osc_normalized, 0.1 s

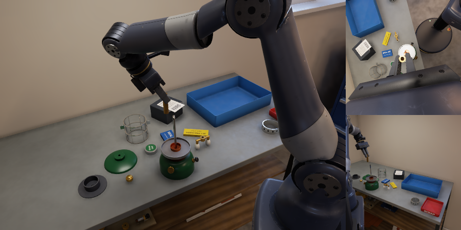R 479 -161 323, -34 -33 -88, -69 72 0, 15. Base. Camera 232 449 710, 28 -77 -57, -95 -31 -6

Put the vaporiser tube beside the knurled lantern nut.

[0.064, 0.061, -0.116, 0.000, 0.000, 0.000, 0.85, 0.000, 0.000, 0.000]
